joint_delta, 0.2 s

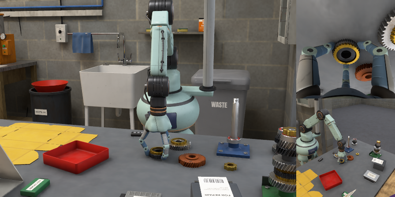R joints -8 42 95 -2 35 -89, 511 78 16, 0 0 -100, -16 99 0, 63, tips 0 -38 146, 34 21 146, -34 21 146. Torso joints 287. Base. Camera 1669 333 487, -95 -24 -22, -24 97 -1

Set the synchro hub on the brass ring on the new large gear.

R500486503500511485485t500539481i452472468m547471468 B500500500
